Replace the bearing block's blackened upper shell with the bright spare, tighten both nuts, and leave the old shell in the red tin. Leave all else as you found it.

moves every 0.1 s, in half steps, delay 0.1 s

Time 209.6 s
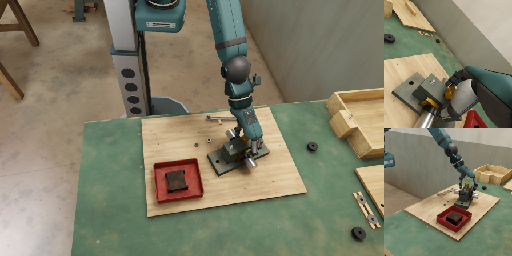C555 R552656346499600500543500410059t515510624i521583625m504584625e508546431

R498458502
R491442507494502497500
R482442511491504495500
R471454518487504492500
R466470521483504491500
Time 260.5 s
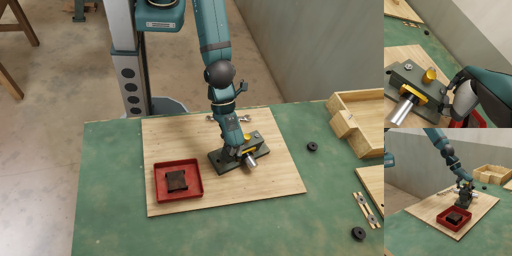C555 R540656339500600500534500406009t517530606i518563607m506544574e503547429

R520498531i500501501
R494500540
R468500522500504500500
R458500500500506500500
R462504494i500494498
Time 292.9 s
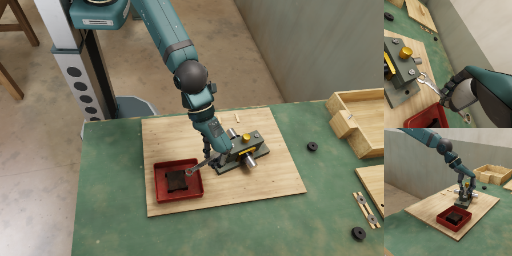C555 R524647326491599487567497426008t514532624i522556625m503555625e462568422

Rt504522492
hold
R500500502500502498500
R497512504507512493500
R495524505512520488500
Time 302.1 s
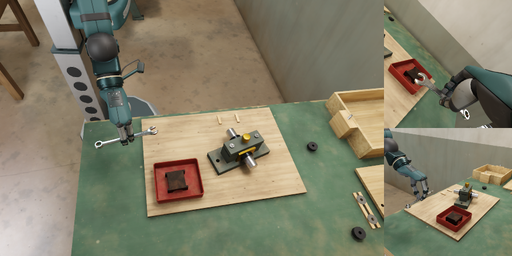C555 R466641338505598480526479406008t513532624i521555625m505556626e435535436

hold
B502500500
B508500500
Rt505521493 B517500500
R504500501 B527500500
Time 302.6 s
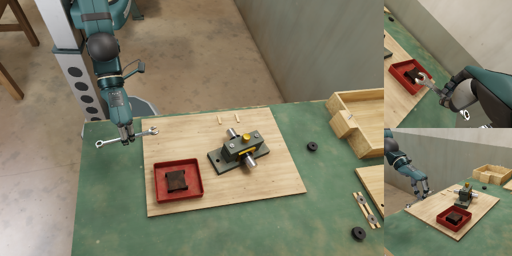C555 R468641338506598480526479406008t514532624i521555625m505556626e436535436

B536500500
B544500499
B552500499
B558500499
B564500500
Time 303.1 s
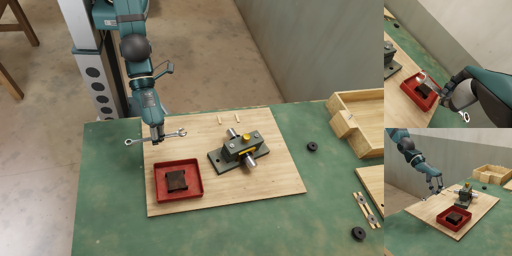C555 R489641339506598480526479406008t515532624i521555625m505555625e456535437

B568500500
B571500499
B573500499
B574500499
B573500500
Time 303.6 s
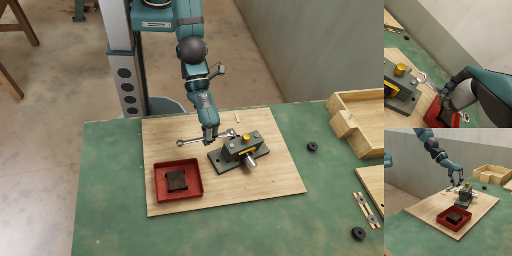C555 R525641340505598480526479406008t515532624i521555625m505555625e491535438

B571500499
B568500499
Rt504522492i499488495 B563500499
B558500500
B551500500
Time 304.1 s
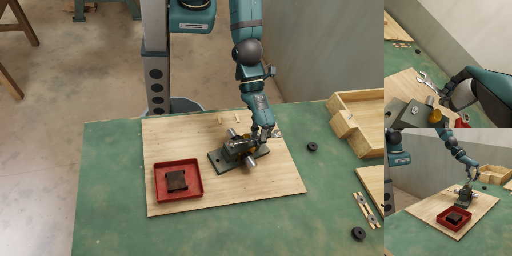C555 R560641340505598480525479406008t515532624i521555625m505555625e526535439

B544500500
B535500500
B526500500
B517500500
hold
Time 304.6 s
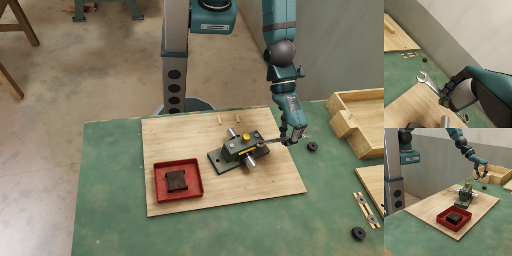C555 R579641341505598480525479406008t515532624i521555625m505555625e548535439

hold
hold
hold
hold
hold
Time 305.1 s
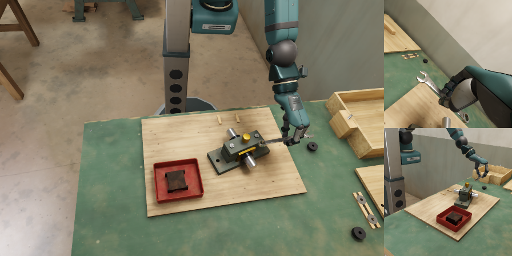C555 R580641341505598480525479406008t515532624i521555625m505555625e549535439

hold
hold
hold
R476500498502502502500
R448502496501504506500
R422502494503508509500
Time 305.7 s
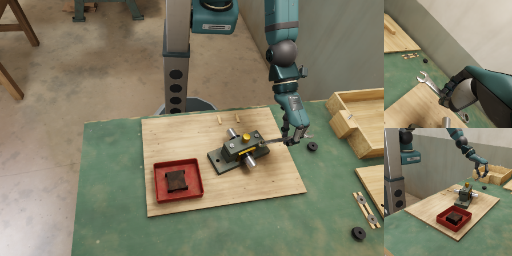C555 R578641341505598480525480405008t515532624i521555625m505555625e549535439

R408502494505508509500
R398504493506510511500
R394506492506510511500
R390504490506510511500
R390504490506510511500
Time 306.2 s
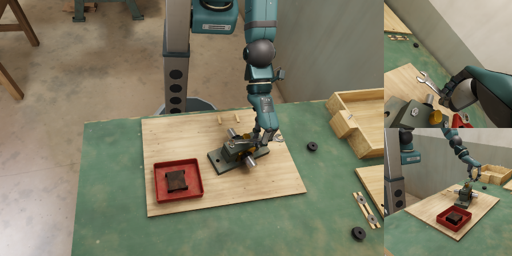C555 R555642339495599484519485403008t515532624i521555625m505555625e541534439

R390504492507510509500
R392504492507510509500
R400504493507508509500
R412506493505506507500
R434510494503506507500
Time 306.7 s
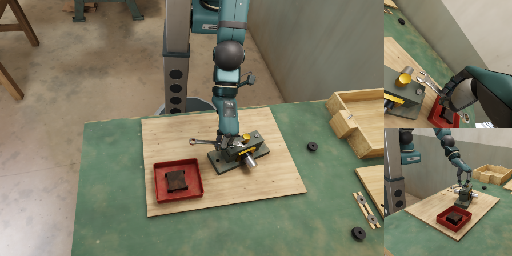C555 R528644337486599491512492401008t516532624i521555625m505555625e532536437

R454514497
R476510500502502502500
hold
R498500500
Rt504522492m500491495
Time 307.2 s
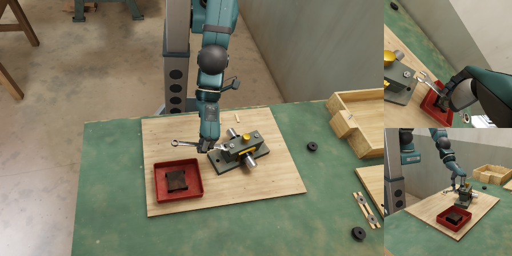C555 R518646336483598493510495401008t516532624i521555625m505555625e528538435

R500502500500498502500
R508508503499494504500
R515516506501488508500
R515518506501490506500
R512516504
